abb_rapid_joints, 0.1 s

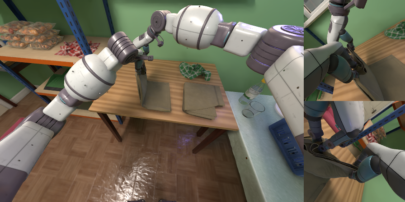R joints 116 24 -90 76 97 -48 -45, 887 65 1004, 35 -2 -94, 6 100 0, 0, tips 25 44 155, 30 65 155, 11 61 155. L joints 76 31 -45 117 24 -93 49, 752 74 997, 17 -1 -98, -98 5 -17, 0, tips 22 -44 154, 31 -64 155, 5 -59 153. Torso joints 438. Base. Head 0 52. Camera 211 0 1386, 62 0 -78, 0 -100 0
T_ROB_R: MoveAbsJ [115.5,24.0,-89.7,76.0,97.3,-48.5,-44.8], vmax, fine, tool0;
T_ROB_R: g_MoveTo 0.0;
T_ROB_R: Set_thumb [25.5,44.0,154.7];
T_ROB_R: Set_index [29.7,64.9,155.4];
T_ROB_R: Set_middle [10.7,61.4,155.1];
T_ROB_L: MoveAbsJ [76.2,31.3,-45.1,117.1,24.4,-93.2,49.2], vmax, fine, tool0;
T_ROB_L: g_MoveTo 0.0;
T_ROB_L: Set_thumb [21.5,-43.5,153.6];
T_ROB_L: Set_index [30.9,-64.3,155.5];
T_ROB_L: Set_middle [5.0,-59.2,153.4];
Set_torso [438.3];
Set_base [0.0,0.0,0.0];
Set_head [0.0,51.7];

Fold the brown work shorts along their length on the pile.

T_ROB_R: MoveAbsJ [116.1,24.2,-89.3,76.3,97.3,-49.0,-44.7], vmax, fine, tool0;
T_ROB_R: Set_thumb [25.8,84.8,136.5];
T_ROB_R: Set_index [28.5,38.6,143.4];
T_ROB_R: Set_middle [7.0,48.8,148.1];
T_ROB_L: MoveAbsJ [76.9,31.2,-44.9,117.7,24.8,-94.0,48.8], vmax, fine, tool0;
T_ROB_L: g_MoveTo 0.2;
T_ROB_L: Set_thumb [25.8,-81.3,136.4];
T_ROB_L: Set_index [27.7,-36.7,142.1];
T_ROB_L: Set_middle [6.7,-49.6,147.6];
Set_base [-0.1,0.2,0.0];
